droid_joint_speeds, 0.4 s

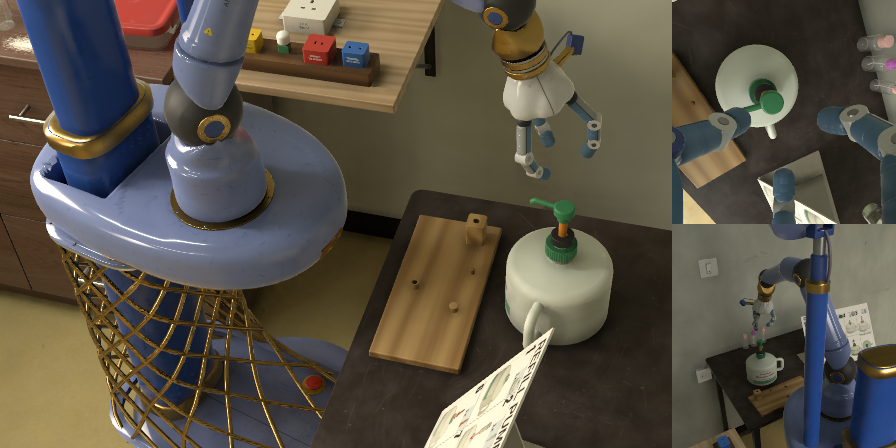R joints -53 17 -41 103 17 47 47, 528 169 319, 29 11 -95, 73 -67 14, 56, tips 0 -35 146, 31 18 147, -31 18 146. Torso joints 502. Base. Camera 932 -885 1328, -42 56 -71, 85 53 -9

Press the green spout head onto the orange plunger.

[-0.04, -0.10, -0.01, 0.10, -0.04, -0.13, 0.02, 0.61, 0.000, 0.000, 0.000, 0.000, 0.000, 0.000, 0.000, 0.000, 0.000, 0.000, 0.000, 0.000, 0.000]
